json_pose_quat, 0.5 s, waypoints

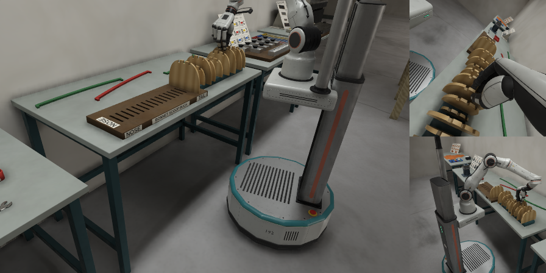R 518 -248 978, 0 0 -100, 23 97 0, 6, tips 21 50 177, 34 77 178, 9 78 178, -14 57 94, -30 55 85. Base. Camera 26 1444 1381, 28 -81 -51, -93 -36 6
{"arm": {"position": [0.518, -0.248, 0.978], "rotation": [0.001, -0.115, -0.993, 0.002], "gripper": 0.006, "thumb": [0.021, 0.050, 0.177], "index": [0.034, 0.077, 0.178], "middle": [0.009, 0.078, 0.178], "ring": [-0.014, 0.057, 0.094], "little": [-0.030, 0.055, 0.085]}, "base": [0.000, 0.000, 0.000]}

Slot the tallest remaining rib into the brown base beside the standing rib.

{"arm": {"position": [0.519, -0.248, 1.006], "gripper": 0.000, "thumb": [0.022, 0.065, 0.172], "index": [0.032, 0.071, 0.175], "middle": [0.008, 0.070, 0.175], "ring": [-0.014, 0.057, 0.090], "little": [-0.029, 0.056, 0.080]}}
